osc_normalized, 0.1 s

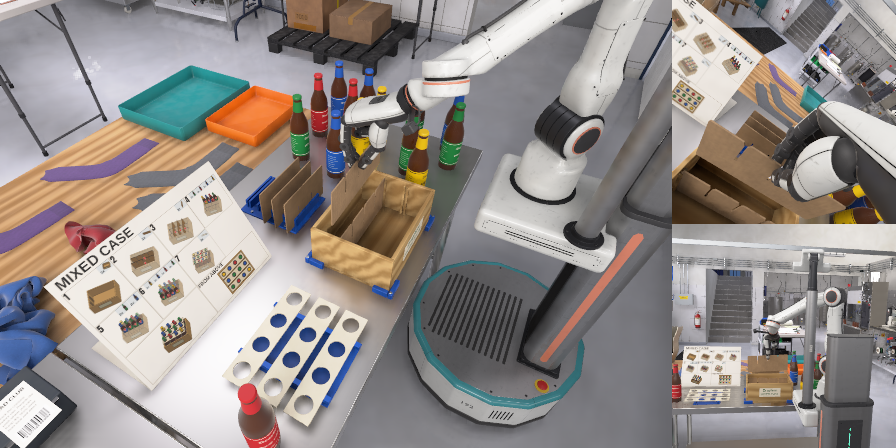R 473 308 261, 12 -2 -99, 99 1 12, 0, tips 21 58 176, 34 76 178, 8 76 177, -14 60 80, -31 59 72. Base. Camera 137 1034 859, 34 -61 -71, -88 -48 0

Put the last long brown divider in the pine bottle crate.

[-0.142, 0.002, -0.005, -0.006, 0.003, -0.001, 1.00, 0.000, 0.000, 0.000, -0.004, -0.007, -0.006, 0.000, 0.000, 0.000, 0.000, 0.000, 0.000, 0.000, 0.000, 0.000, 0.000, 0.000, 0.000]
